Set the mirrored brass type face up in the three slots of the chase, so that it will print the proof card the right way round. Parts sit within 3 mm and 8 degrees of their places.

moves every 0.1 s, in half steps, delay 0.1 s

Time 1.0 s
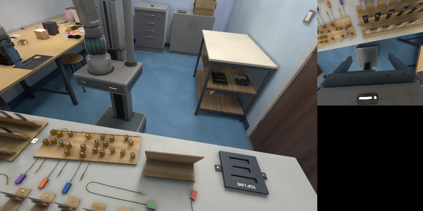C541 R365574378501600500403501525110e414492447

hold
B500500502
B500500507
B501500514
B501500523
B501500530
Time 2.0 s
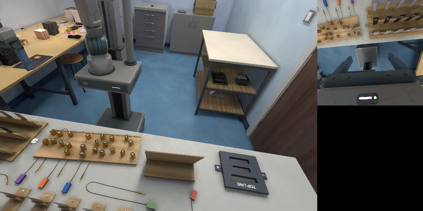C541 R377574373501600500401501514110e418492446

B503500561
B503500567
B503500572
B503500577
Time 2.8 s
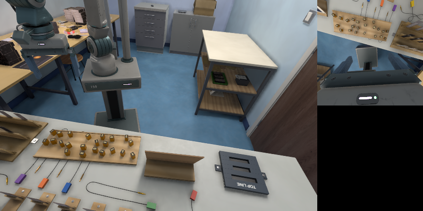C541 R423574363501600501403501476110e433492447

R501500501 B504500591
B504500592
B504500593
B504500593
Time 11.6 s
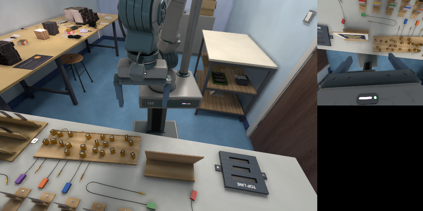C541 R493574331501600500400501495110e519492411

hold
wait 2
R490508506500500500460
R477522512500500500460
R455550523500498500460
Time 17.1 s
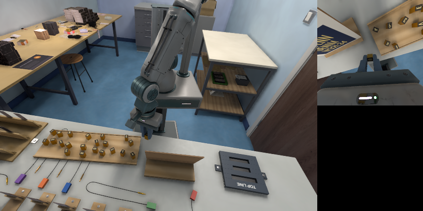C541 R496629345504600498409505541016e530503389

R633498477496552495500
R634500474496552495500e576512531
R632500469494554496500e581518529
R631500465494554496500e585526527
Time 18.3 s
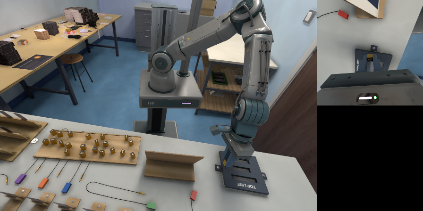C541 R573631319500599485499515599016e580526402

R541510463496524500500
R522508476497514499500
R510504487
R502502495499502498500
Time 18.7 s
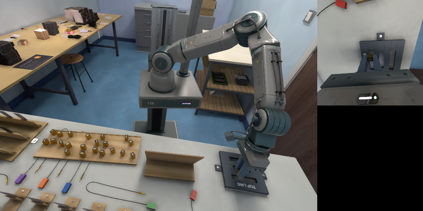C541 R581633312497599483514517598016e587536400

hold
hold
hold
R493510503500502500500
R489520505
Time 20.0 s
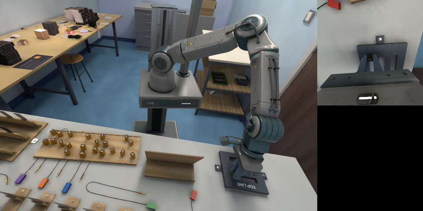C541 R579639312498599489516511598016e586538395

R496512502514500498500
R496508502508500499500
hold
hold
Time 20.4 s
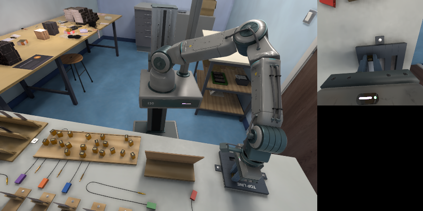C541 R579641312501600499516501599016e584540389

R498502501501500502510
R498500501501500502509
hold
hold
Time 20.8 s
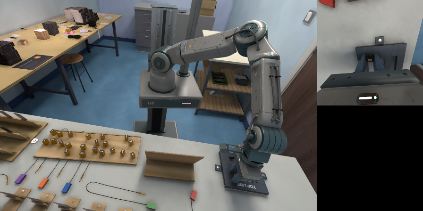C541 R579641312500600500516500599026e584541389

hold
hold
R500484500e502498506
R499472503
R492472512
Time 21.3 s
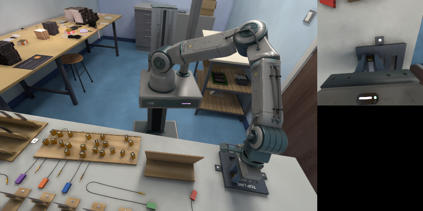C541 R579641312500600500516500599025e584541389

R481484527500498500500
R459488552500496500500
R438488576500494500500
R415486592500492500500e474434546
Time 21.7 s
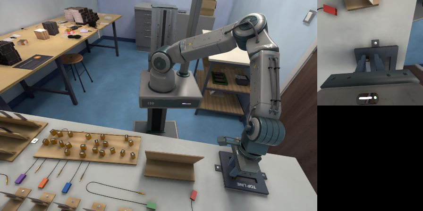C541 R575636317500600500515500599025e583535394

R400488593500492500500e463432541
R389490587500490500500e454434530
R381490580501490502500
R374492567503490501500
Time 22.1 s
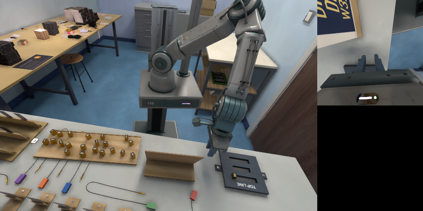C541 R556634335501600499509501600025e575521402

R370492556503492501500
R362494544501492502500
R361494536501492502500e430470466
R359496526501490502500e430480456
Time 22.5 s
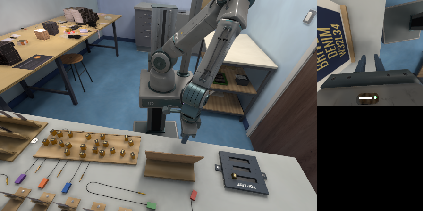C541 R534632346501600500503500600025e561510400

R357496516501492502500e426488446
R356496508501492502500e423494441
R355498506501492502500e422504437
R357500501500490500500e419510436
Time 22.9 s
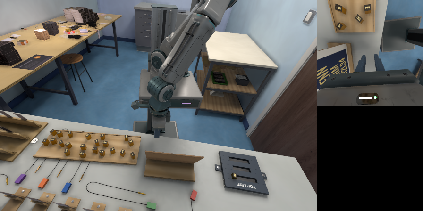C541 R502631351500600500497500600025e546507390

R358498496500490500500
R357500495501490502500
R357500495501492502500
R357502495501492502500e410532446
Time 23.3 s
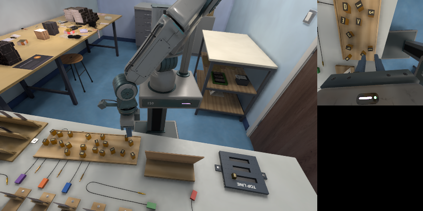C541 R474631351500600500490500599025e529510377

R357502495500492500500e409536449
R358504498500490500500e405540455
R360504502500490500500e401540465
R362506507499492503500e402540473
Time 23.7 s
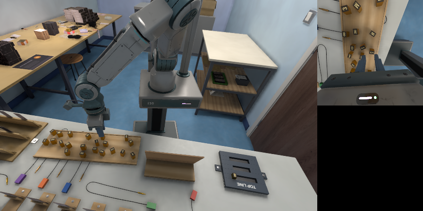C541 R445632349500600500484500599025e510517367

R369506509499492503500e405540481
R388508512e415536488
R412508513500494500500e430532494
R440508512
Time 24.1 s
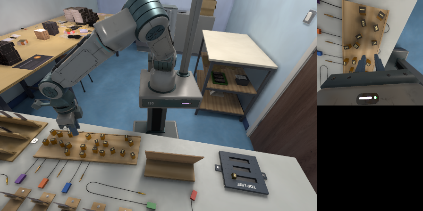C541 R419633351500600500478500598025e491525363

R464506508
R484504504
hold
R500500500500498500500
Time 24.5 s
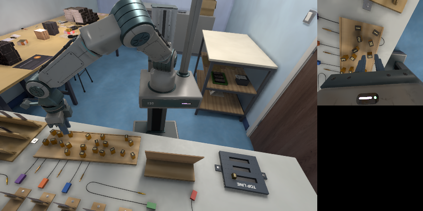C541 R410634353500600500476500597025e484529362

hold
hold
hold
R499510498
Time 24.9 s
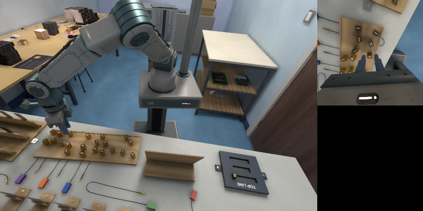C541 R410635353500600500476500597025e483529362

R498520496
R498526496
R499522498
R502516499
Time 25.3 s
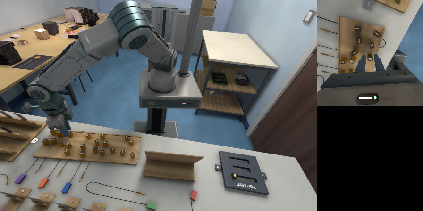C541 R410638352500600500476500597025e482530361

R500512500
hold
hold
hold
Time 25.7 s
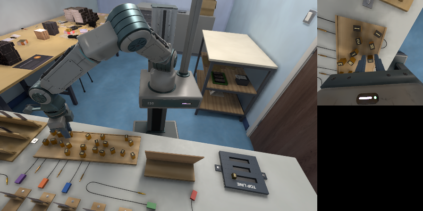C541 R410640352500600500476500597025e481532361

R500500500500500500475
hold
hold
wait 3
R500490500
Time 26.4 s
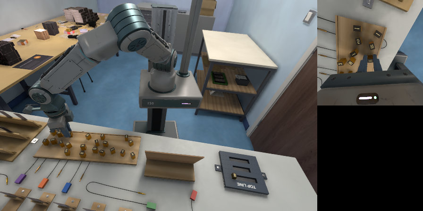C541 R410640352500600500476500597016e481532361

R500476500
R501460502
R504454500500498500500
R516466496500492500500
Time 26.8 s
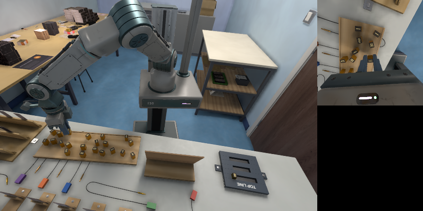C541 R410636352500600500476500597016e483529362

R534480492501486502500
R566488488503472501500e552472506
R597488483503458501500e573460513
R622488480503446501500e584450526
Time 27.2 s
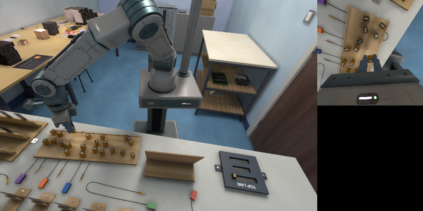C541 R419631351499600501462499593016e489524364

R633490481503442501500e586446536
R641492485503440503500
R642494487503440503500
R641494489503438503500
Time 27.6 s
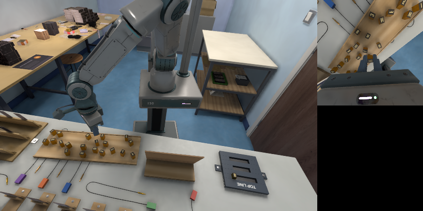C541 R446629347497600502429496570016e506513371

R641496489503438501500
R641496489503440501500
R641498489503440503500e566476550
R641498489502440504500e566480549
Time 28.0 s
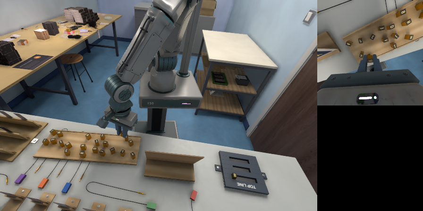C541 R474628345494600501406494534016e520505382

R642500487502440504500
R641500485499440503500
R642500482499440503500
R641500480499440503500
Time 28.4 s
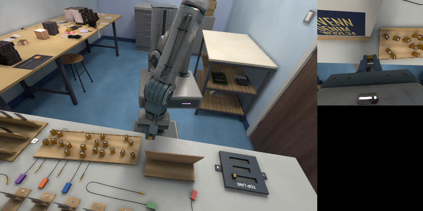C541 R502628343491600498401491492016e533502391

R642500476499440503500
R639502470499440503500
R640504466499440503500e553516508
R637504460499438503500e555522501
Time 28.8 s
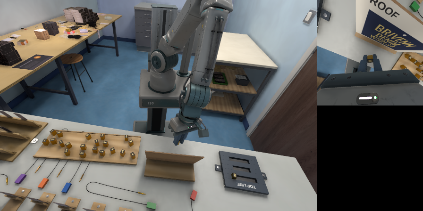C541 R531628338490599494413488452016e542502397

R637506454497438503500
R632506447496440502500
R629508440496440502500
R622508434496442500500
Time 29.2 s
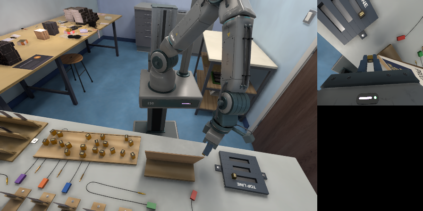C541 R555630330491599489437486424016e552507396

R615508433496444500500
R593508437497452499500
R574510448498460501500
R547510461497474499500
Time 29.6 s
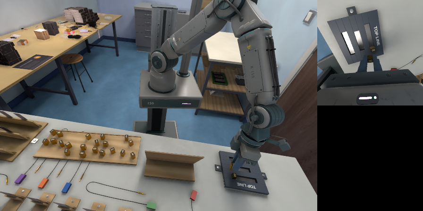C541 R579632316496599484474484405016e559515388

R529508477497484499500
R512502488
R503500497
R500498500500500500500
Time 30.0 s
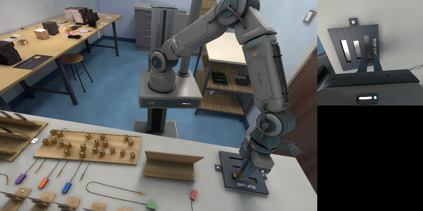C541 R585633311498599483484483403016e560519384

hold
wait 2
R500512500500498500500
R500524500e510514494
R497526499e512514493
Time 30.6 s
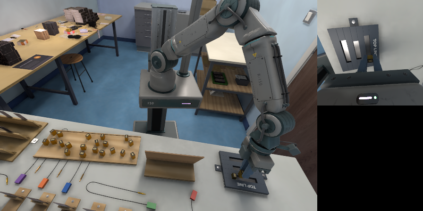C541 R585634311498599483485483403016e560520384

R498520501
R497510503
R499508507502500499500
R498506505510500498500
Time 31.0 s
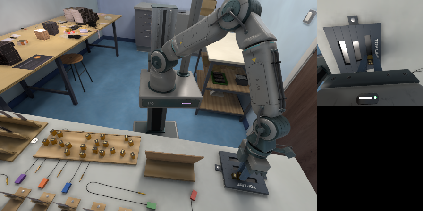C541 R585638312498599483485483403016e562522383

R496508500518500497500
R494514500524500496500
R495514498523500497500
R497510499514500498500
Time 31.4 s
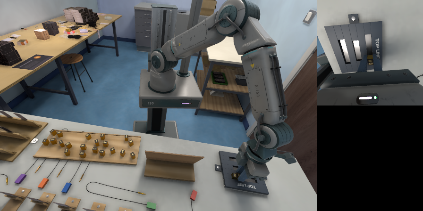C541 R584640311500600495485495401016e560524378

R497508499506500500500
hold
hold
R498502501500500500510
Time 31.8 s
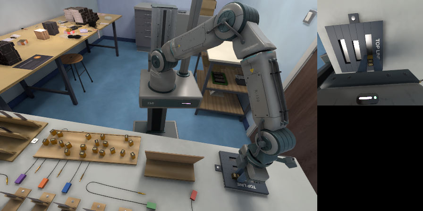C541 R584641311501600500485500401016e558526374

R498500501500500500509
hold
hold
hold
hold
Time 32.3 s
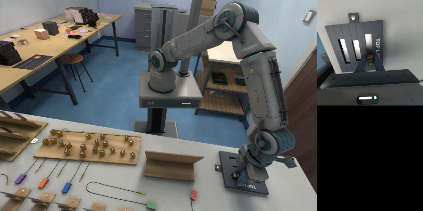C541 R584641311501600500485500401025e558526374

hold
R500486500
R499472503
R489472511
R475484523
R446490542500502500500
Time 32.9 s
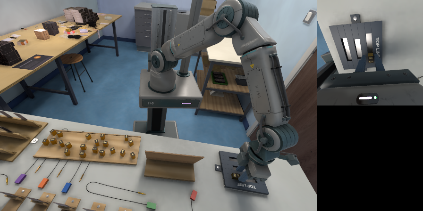C541 R584637312501600500485500401025e557524376

R421488561500504500500
R395486572500506500500
R384488574
R375492569503504501500e439450536
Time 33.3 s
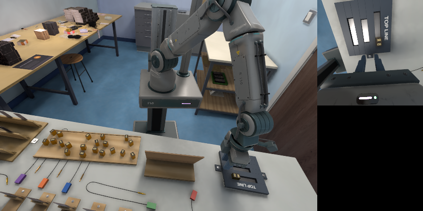C541 R569634323501600499482500402025e549514382

R371492565501506502500e440458533
R367492555501506502500e435464527
R364492548500506500500e432468520
R361494541e433476515
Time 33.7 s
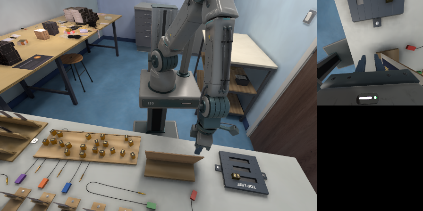C541 R543633336501600500479500402025e536504389

R360496534501504502500
R358498529501506502500
R357496525501506502500
R356498519501506502500
